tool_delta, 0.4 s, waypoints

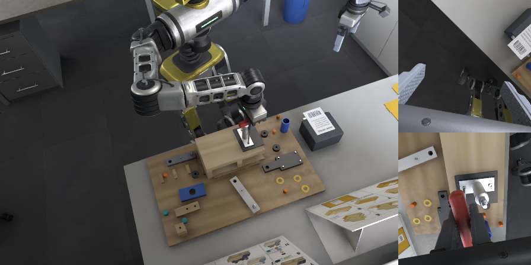R 82 861 569, 0 100 0, -42 0 91, 16. L 448 800 875, 0 100 -1, -66 0 -75, 110. Base. Camera 1109, -9 84 53, 99 10 0

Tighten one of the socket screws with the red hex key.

R500500489500501432496 L500500499
